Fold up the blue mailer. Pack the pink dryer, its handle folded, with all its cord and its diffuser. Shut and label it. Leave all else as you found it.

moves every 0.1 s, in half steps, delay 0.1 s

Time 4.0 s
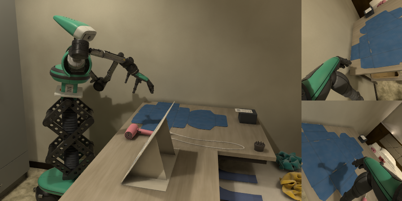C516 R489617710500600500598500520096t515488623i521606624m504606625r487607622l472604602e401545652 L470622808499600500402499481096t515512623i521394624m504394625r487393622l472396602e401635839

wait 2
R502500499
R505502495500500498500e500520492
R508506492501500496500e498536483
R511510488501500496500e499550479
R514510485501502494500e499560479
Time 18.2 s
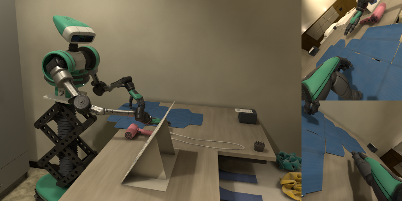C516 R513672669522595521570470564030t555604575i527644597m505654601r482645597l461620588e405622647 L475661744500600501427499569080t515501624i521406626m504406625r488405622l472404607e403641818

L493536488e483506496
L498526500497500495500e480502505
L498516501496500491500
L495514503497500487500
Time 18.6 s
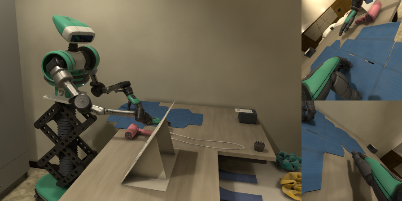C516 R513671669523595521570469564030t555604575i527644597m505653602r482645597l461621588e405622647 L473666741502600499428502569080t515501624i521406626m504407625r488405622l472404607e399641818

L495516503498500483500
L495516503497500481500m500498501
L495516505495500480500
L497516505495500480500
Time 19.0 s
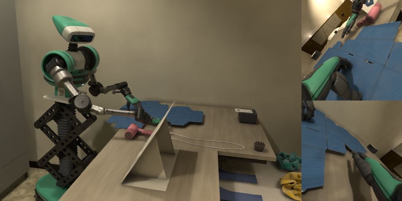C516 R512671668523595521570469564030t555604575i527644597m505653602r482645597l461621588e405622647 L473666741514599497429512569080t515502624i521406626m504407625r488405622l472404607e394641821

L497516503495500480500t501498501m501497501
L497518503494500482500
L497518503496500483500
L499518504497500489500m500496500
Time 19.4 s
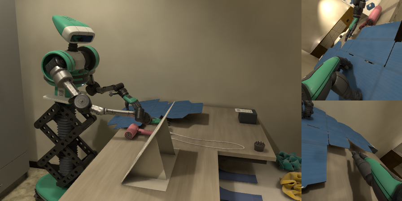C516 R512671669523595521570469564030t555604575i527644597m505653602r482645597l461621588e405622647 L472665742526596494431523568080t515501625i521406626m504407626r488405622l472404607e387640823

Lt501498500
Lt501499500m500498500
Lt501495500i500502500m500501500
Lt501492501i500504500m500502500
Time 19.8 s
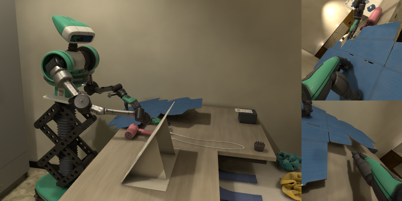C516 R512671669523595521570469564030t555604575i527644597m505653602r482645597l461621588e405622647 L472665742530595493431526568079t514501624i521408626m504406625r488405622l472404607e386640823

Lt501493501i500503500
Lt501495501i500501500m500501500
R504502499 Lt501496500i500499500
Lt501497500
Li500498500
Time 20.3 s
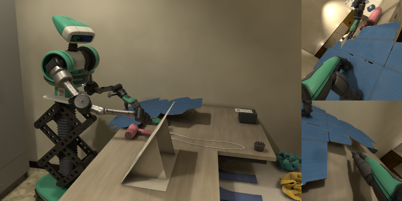C516 R513671668523595521570469564030t555604575i527644597m505653602r482645597l461621588e405622647 L472666742530595493432526568078t514501624i521409626m504406625r488405622l472404607e386640823

Lt501498501
Lm500500501
Rl500499500
R515502522500498500500
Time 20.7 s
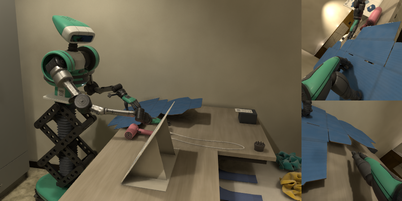C516 R513671668523595521570469564030t555604575i527644597m505653602r482645597l461620589e405622647 L472665742530595493432526568079t514501624i521407626m504406625r488405622l472404607e386640823

R536502561 Li500499500
R550500593500496500500l499504495 Lt501498500
R554498603500494500500
R543492583500494500500 Lt501496500i500501500
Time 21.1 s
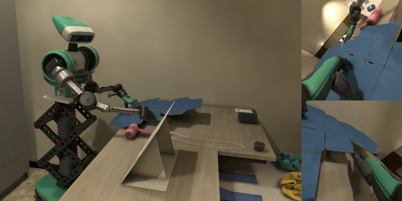C516 R522671686522595522568469566030t555604575i527644597m505653602r482645597l461620589e414618658 L472665742530595493432526568080t514501624i521406626m504406625r488405622l472404607e386640823

R524490550498496501500 L506520501501500504500t501497501
R509488521498496501500t501500500 L506520501502500509500
R503484513498496501500 L508522500502500515500t501498501
R502480515498496501500t500501499 L508524502503500519500t501498500i500499500
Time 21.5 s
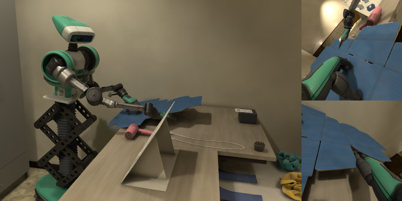C516 R524668690521595522567470568029t556604575i527643597m505653602r482645597l461621588e418615662 L472666741525597494430522568079t514502624i521407626m503407625r488405622l472404607e388641822

R503480513498496501500t500500499i500500499 L508526502505500522500t501497500
R503478513498496501500 L508528502507500522500
R503476513498496501500 L508530502506500524500
R496474515500494500500t500501499i499500500 L506532501506500526500
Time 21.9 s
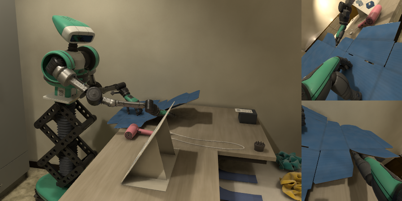C516 R523664693519596520565472571030t554603576i527643596m505653602r482645597l461621588e419614662 L473666741514599496428512569080t515501624i521406626m503406624r488405622l472404607e395641820

R483474518505490497500t503500498 L503534503508500527500t500498500m501500501
R459476523510482494500t503501498i500500501 L501534502509500523500
R435478527515474491500e453540459 L500534502506500516500
R421484527517464490500t503501497 L497532503505500512500t500498501
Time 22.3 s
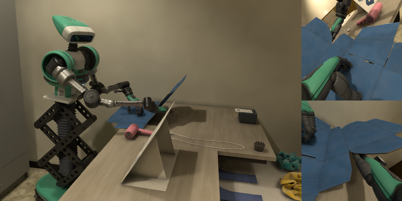C516 R516660697520594528556466576028t551605575i527644597m505653602r482645597l461621588e413619656 L474667741503600499427503569080t515502624i521407626m503407624r488405622l472404607e400641818

R416496522517456492500t506500497 L497532503
R417506516514454493500t508498498
R416510515511458497500
R413514517509470498500t505498499
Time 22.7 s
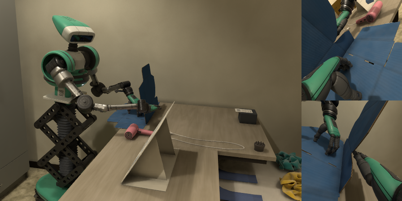C516 R496659703514589542527455585028t554605573i527643597m505653602r482645597l461621588e405625652 L474667741501600500427500569080t515502624i521407626m503407624r488405622l472404607e401641817

R413522517t504498500
R432522516t506498500
R465514509500498502500t505498501l500499500
Rt510496501
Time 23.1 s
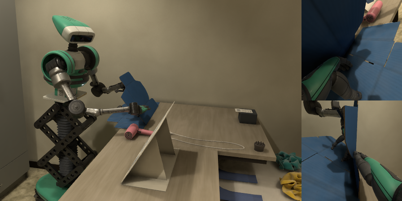C516 R484662705513589544525454585026t550607573i527643597m505653602r482645597l461621588e394631649 L474667741500600500427500569079t514501624i521407626m503407624r488405622l472404607e401641817

Rt511495502i500501499
Rt512495502l499504495
Rt512494502i501501498
Rt511494502i501500500
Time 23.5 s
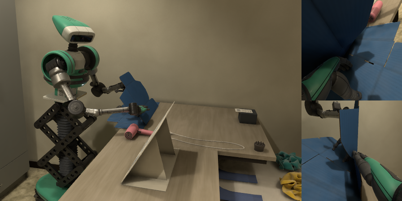C516 R484662705512589545525454585029t556604574i526644596m505653602r482645597l461620589e395631649 L474667741500600500427500569079t514501624i521407626m503407624r488405622l472404607e401641817

Rt509495501
Ri501499501
Rt505497500
R506504501t504498500
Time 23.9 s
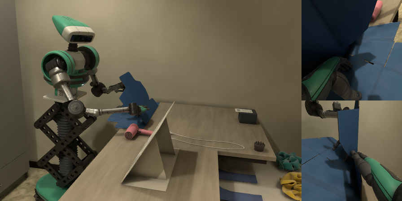C516 R484662705512589545524454585032t560602575i526644596m505653602r482645597l461621588e395631649 L474667741500600500427500569079t514501624i521407626m503407624r488405622l472404607e401641817

R529496493494498499500t502499500i501499501
R556490483492500500500t499500500
R574490476483508504500t499500501
R574502469476518506500t498501501
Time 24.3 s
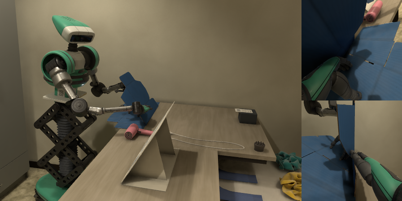C516 R494661701511592538527461588031t560602574i527643597m505653602r482645597l460621588e402627651 L474667741500600500427500569079t514501624i521407626m503407624r488405622l472404607e401641817

R557514457473522508500t497502501i499500500
R535528445475522508500t499501500
R514532436482518506500t498501499
R500532428491512504500e485496469
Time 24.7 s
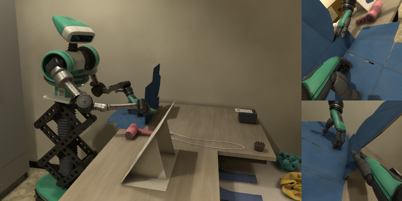C516 R500665691510597524540474588031t559603575i526644597m505653602r482645597l460621588e406622650 L474667741500600500427500569079t514501624i521407626m503407624r488405622l472404607e401641817

R490528425496508501500i501500500e477498467
R485522430498506500500t498501500
R473496462t498501500
R457472497500502500500
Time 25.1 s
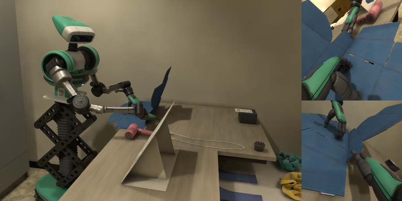C516 R495667679511597522544476587029t556604574i526643597m505653602r482645597l460621588e401623643 L474667741500600500427500569079t514502624i521407626m503407624r488405622l472404607e401641817

R458454528500498500500
R468452545500492500500i501500500
R490460562500486500500
R509472570500480502500i502501499
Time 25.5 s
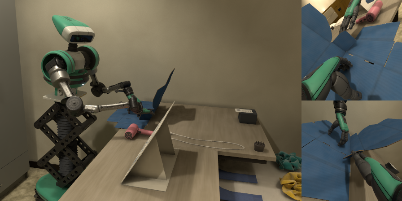C516 R489659687511597522540476588029t556604574i526642598m505653602r482645597l460621588e396624640 L474667741500600500427500569079t514501624i521407626m503407624r488405622l472404607e401641817

R526488575501478502500
R536502569502478500500i501501499
R533510550500484500500m501502497
R521512524i499500500
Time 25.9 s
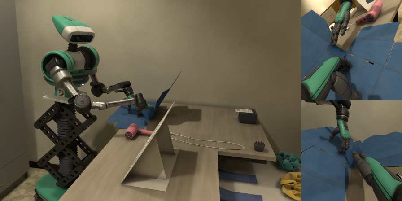C516 R495658700507597523527476593029t556604574i528644597m505653602r482645597l460621588e407621649 L474667741500600500427500569080t514501624i521407626m503407624r488405622l472404607e401641817

R498502485498504500500 L498524510
R475492452500510500500 L501514519
R452490428500516500500m500499501l500499500 L506498533
R438494418500520500500e414510424 L513478545t498499500i500501500
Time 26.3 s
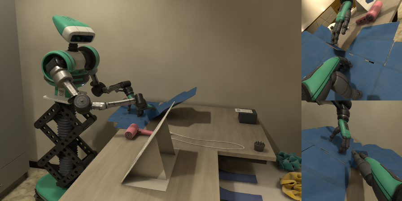C516 R488657690509597523534476591029t556604574i527643597m504653602r482645597l461620589e400623643 L474666745499600501428499569079t515500625i521406626m504405625r488405622l472404607e401641819

R431498414500524500500m500500501 L515460547t500497500i500502500
R431498416500522502500l499504495 L514452543t500501500i500499500
R450500444500514502500 L510468527i500499500
R479500476 L505486512
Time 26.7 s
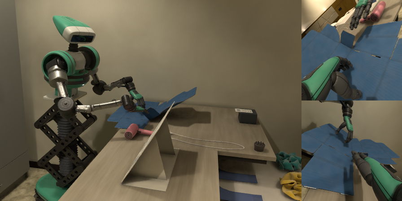C516 R477657677512597521545476586030t556604574i527643597m504654602r482645597l460620589e382623630 L477659752500600500427499569078t515500625i521406626m504406625r488405622l472404607e403638824

hold
hold
hold
hold
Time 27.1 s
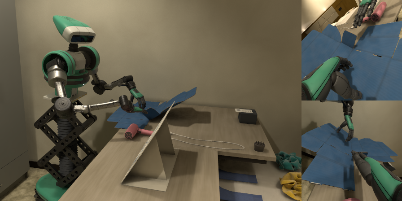C516 R477657677511597521545476586030t556604574i527643597m504654602r482645597l460620588e382623630 L477659752499600501428499569079t515501625i521406626m504406625r488405622l472404607e403638824

hold
R498500500 L498502500
R496500499
hold
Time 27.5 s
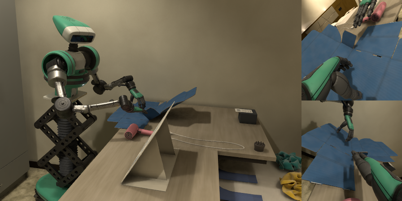C516 R477657677511597521545476586030t556604574i527643597m504654602r482645597l460620588e382623630 L477659752499600501428499569079t515501625i521406626m504406625r488405622l472404607e403638824

hold
hold
B498498500
B493492501
B486483502
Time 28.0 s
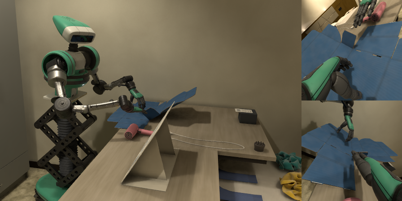C516 R476657676511597521545476586030t556604574i527643597m504654602r482645597l460620588e380623629 L477659752499600500428499569079t515501625i521406626m504406625r488405622l472404607e402638823

B478474503
B473468503
B471466503
B473468503
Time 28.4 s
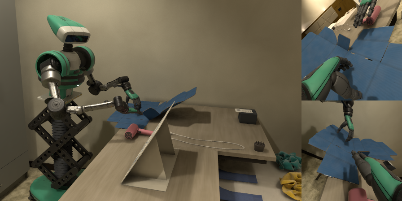C516 R465657669511597521545476586030t556604574i527643597m504654602r482645597l460620588e369623620 L465659744499600501427499568079t515501625i521406626m504406625r488405622l472404607e389638814

B477473503
B484481503
B492490501
hold
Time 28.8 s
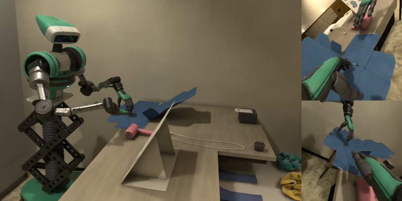C516 R455657662511597522544476586030t556604574i527643597m504654602r482645597l460620588e361623614 L454658737500600501426499568079t515501625i521406626m504406625r488405622l472404607e380638808

R505502503
hold
hold
hold
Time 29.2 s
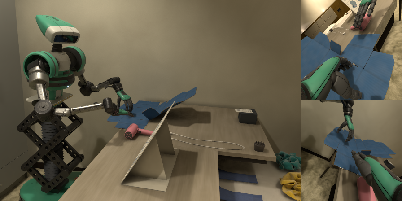C516 R455657662511597521544476587030t556604574i527643597m504654602r482645597l460620588e361623614 L455659737499600500426499568079t515501625i521406626m504406625r488405622l472404607e380638808

R478510536505504497500 L532504512500522500500t500506500i500494500m500494500r500495500l500496498
R458520574507508496500 L567508528500542500500t500511498i500492500m500488500r500492500l500492496
R446528598510508494500 L589508539498552500500t500510498i500492499m500488500l500492496
R447526596510508494500 L589508539498554500500i500494499m500493500r500493500
